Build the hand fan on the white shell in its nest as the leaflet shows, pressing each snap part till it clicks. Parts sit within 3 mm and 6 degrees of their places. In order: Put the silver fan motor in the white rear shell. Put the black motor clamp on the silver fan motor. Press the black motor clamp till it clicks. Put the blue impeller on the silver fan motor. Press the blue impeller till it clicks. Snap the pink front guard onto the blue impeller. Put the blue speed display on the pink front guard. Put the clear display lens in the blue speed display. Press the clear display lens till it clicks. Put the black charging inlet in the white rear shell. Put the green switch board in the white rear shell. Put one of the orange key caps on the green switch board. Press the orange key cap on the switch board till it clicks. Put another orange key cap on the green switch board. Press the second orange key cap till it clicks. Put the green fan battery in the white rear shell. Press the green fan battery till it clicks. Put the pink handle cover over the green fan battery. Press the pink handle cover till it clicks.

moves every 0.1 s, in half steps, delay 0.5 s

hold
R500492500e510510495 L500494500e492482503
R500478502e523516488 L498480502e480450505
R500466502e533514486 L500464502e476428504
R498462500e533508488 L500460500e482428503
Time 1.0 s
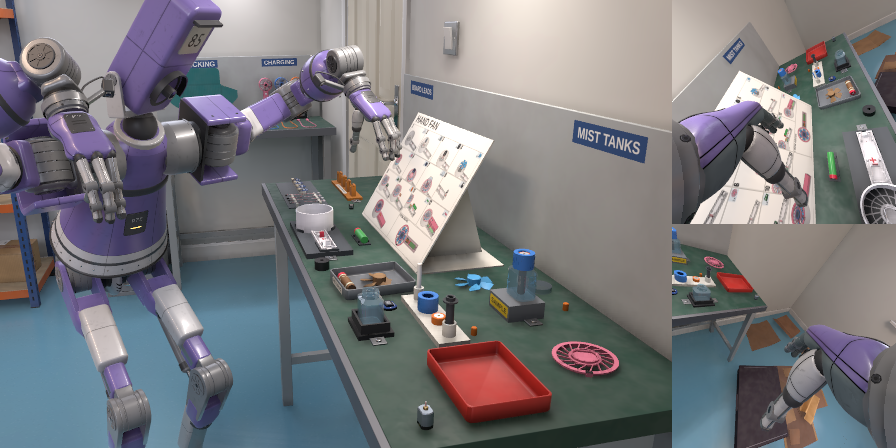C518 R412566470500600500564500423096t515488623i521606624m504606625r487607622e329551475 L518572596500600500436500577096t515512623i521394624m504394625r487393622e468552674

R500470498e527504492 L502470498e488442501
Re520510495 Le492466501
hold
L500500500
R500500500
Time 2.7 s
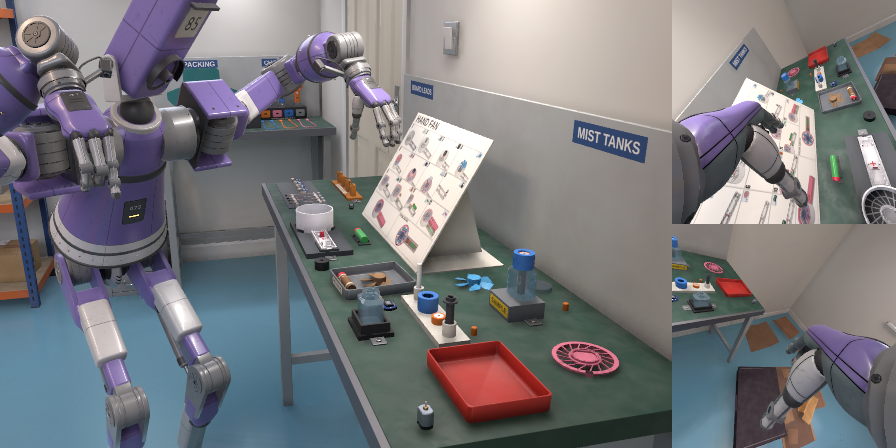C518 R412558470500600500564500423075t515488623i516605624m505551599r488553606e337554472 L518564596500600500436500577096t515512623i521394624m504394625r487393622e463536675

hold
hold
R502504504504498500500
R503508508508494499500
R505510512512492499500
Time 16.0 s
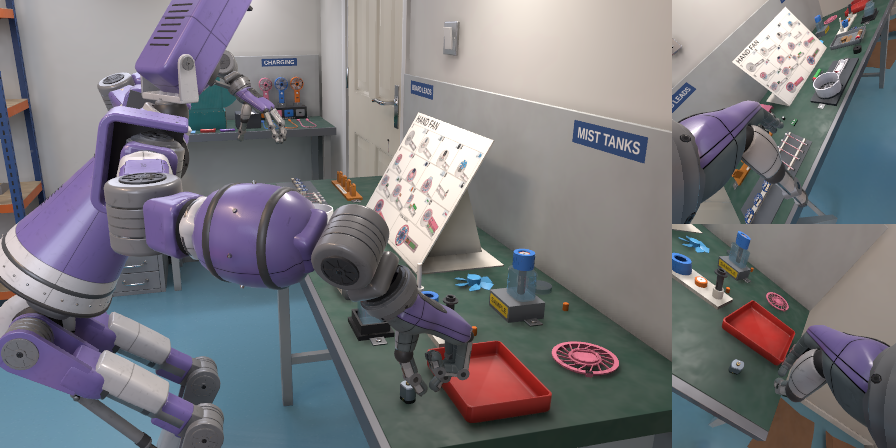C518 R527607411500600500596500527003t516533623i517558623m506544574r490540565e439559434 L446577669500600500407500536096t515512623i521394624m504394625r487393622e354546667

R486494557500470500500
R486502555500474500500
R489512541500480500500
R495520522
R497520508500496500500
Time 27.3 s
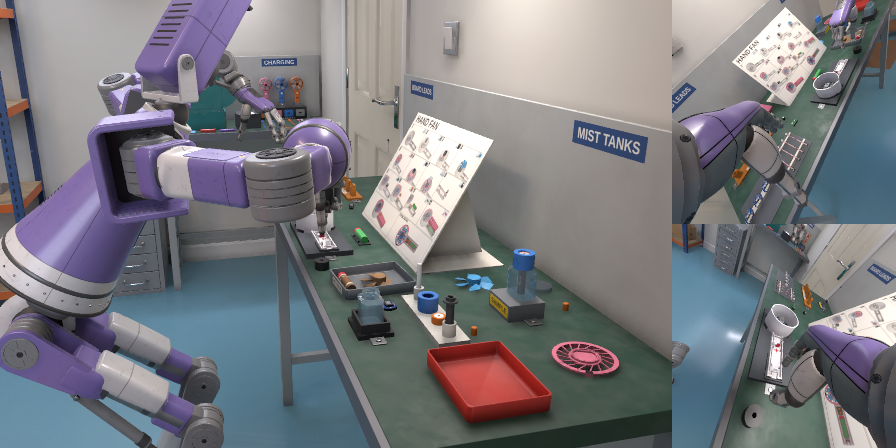C518 R492603555500600500503500600026t515519625i515575626m507543574r490540566e480557459 L446577668500600500407500536096t515512623i521394624m504394625r487393622e354546667

hold
hold
hold
R494512500
R486524499e494502494
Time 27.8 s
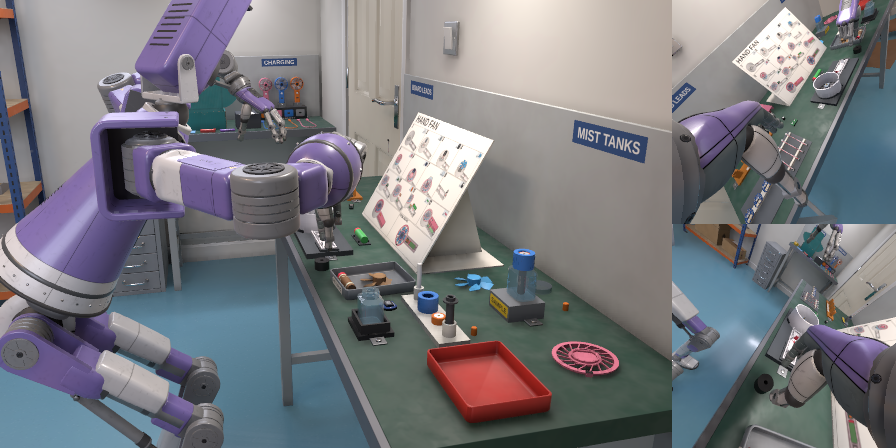C518 R493608546500600500478500598026t515519625i515575626m507543574r490540566e475561454 L446577669500600500407500536096t515512623i521394624m504394625r487393622e354546667

R484536499e494506494
R488540499e496508496
R494536500
R498528500
hold
hold
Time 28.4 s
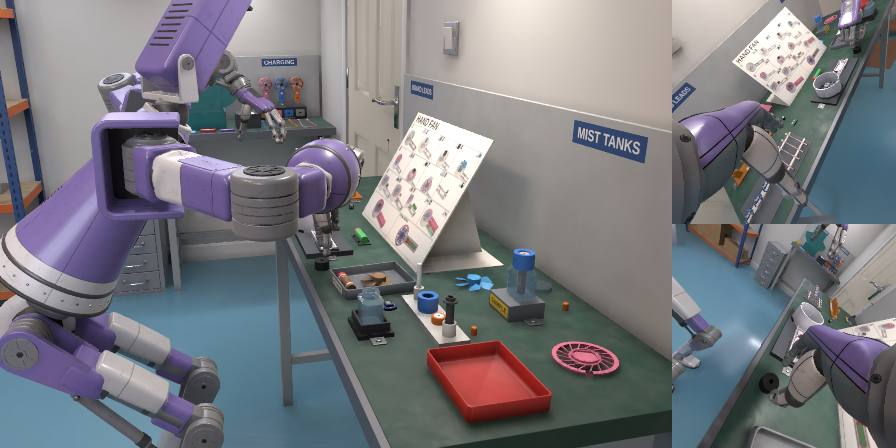C518 R491612545500600500478500598026t515519625i515575626m507543574r490540566e475562454 L446577669500600500407500536096t515512623i521394624m504394625r487393622e354546667

R500500500
hold
Rt500503500i500497500
Rt500505500i500494500
Rt500505500
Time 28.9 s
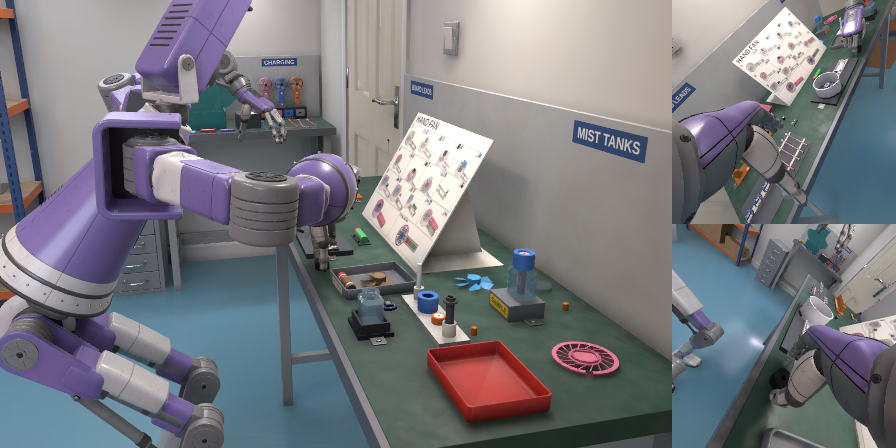C518 R490619545500600500478500598026t515519625i515575626m507543574r490540566e474564454 L446577669500600500407500536096t515512623i521394624m504394625r487393622e354546667

Rt500505500i500494500
Rt500504500i500494500
Rt500505500i500494500
Rt500502499i500497499
Rt500506498i500493498m500500498r500500498
Rt501509497i501491497m500500497r500500497
R500498500m500500497r500500497
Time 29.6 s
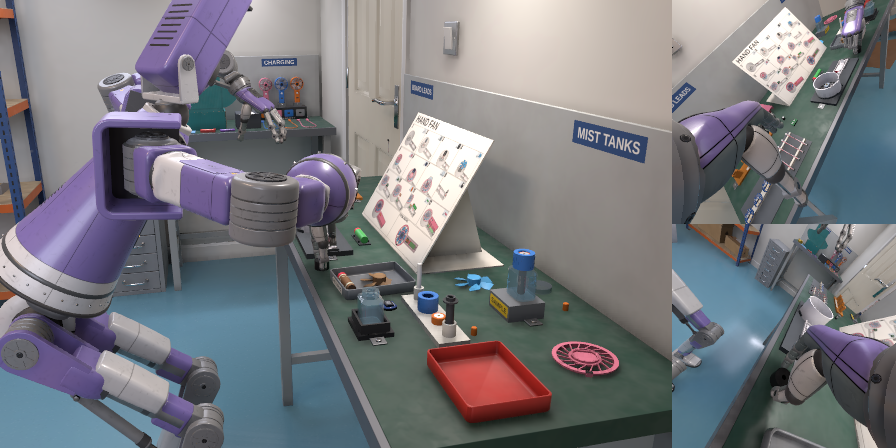C518 R490619545500600500478500598018t515524625i515569626m507543574r490540566e474564454 L446577669500600500407500536096t515512623i521394624m504394625r487393622e354546667

R500492500t500509498m500500497r500500497
R500474500m500500497r500500497
R500458504500504500500m500500497r500500497
R499436518500514500500m500500497r500500497
R498424536502522500500
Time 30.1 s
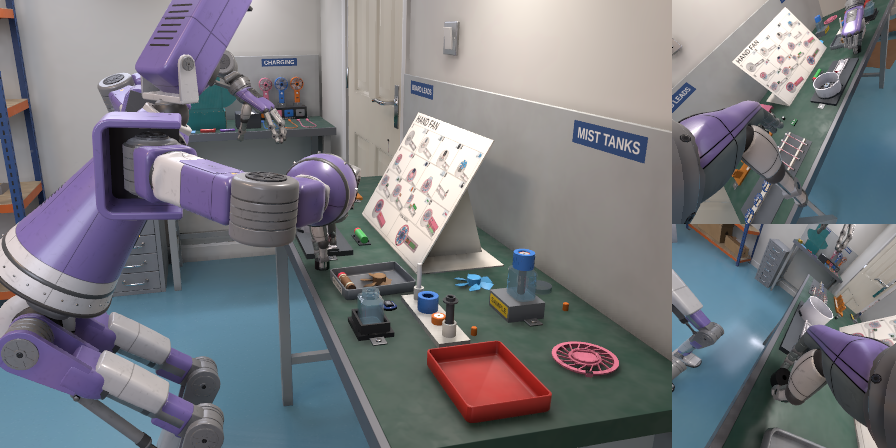C518 R490619545500600500478500598015t515525624i515566625m507543572r490540564e474564454 L446577669500600500407500536096t515512623i521394624m504394625r487393622e354546667

R495430568500532500500m500500497r500501497
R492448594500538500500e554456564
R490470616500542500500m500500497
R490486622502544500500m500501498r500501499
R490496624502546500500
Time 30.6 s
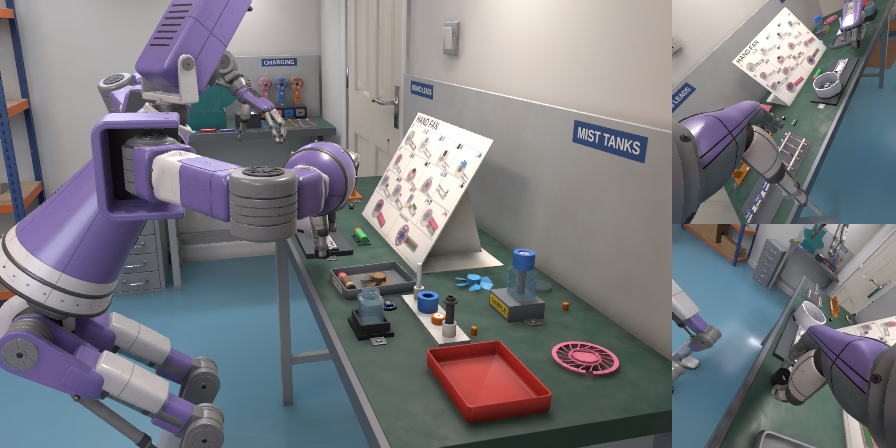C518 R490610547500600500482500598015t515526624i515566625m507544568r490540560e474561454 L446577668500600500407500536096t515512623i521394624m504394625r487393622e354546667

R490500622502544500500
R490504620502542498500
R493508608502536498500e525484628
R494514588502530500500
R495520568500522500500
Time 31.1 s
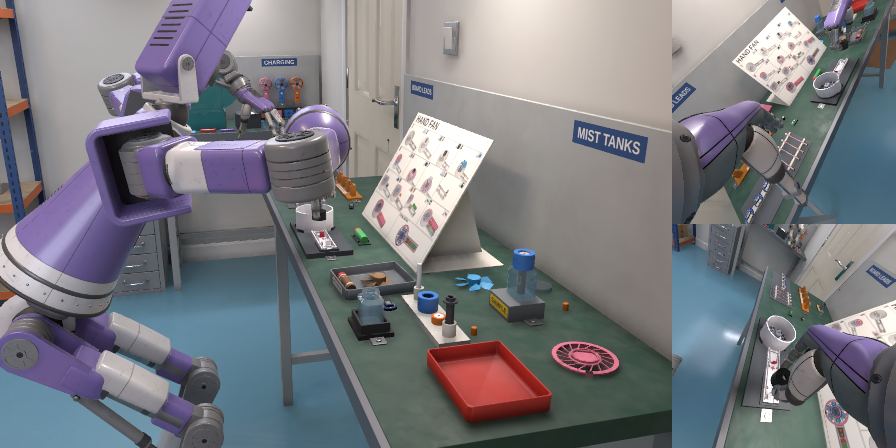C518 R488599571500600499515501599015t515526624i515566625m507544564r490542556e488552472 L446577669500600500407500536096t515512623i521394624m504394625r487393622e354546667

R497526542500514500500
R499526522500508498500
R500518506
hold
hold
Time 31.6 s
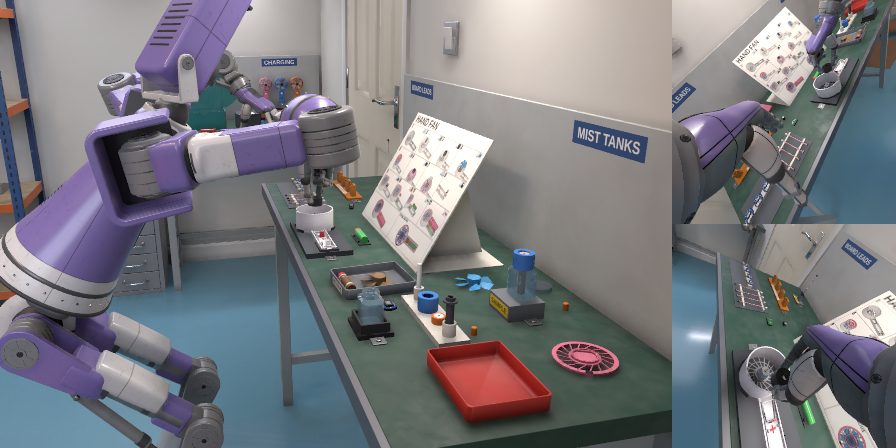C518 R486600599500600500546500589015t515526624i515566625m507544563r490542556e497547504 L446577669500600500407500536096t515512623i521394624m504394625r487393622e354546667

hold
R498512500
R496522500
R496528500500500502500
R498528500
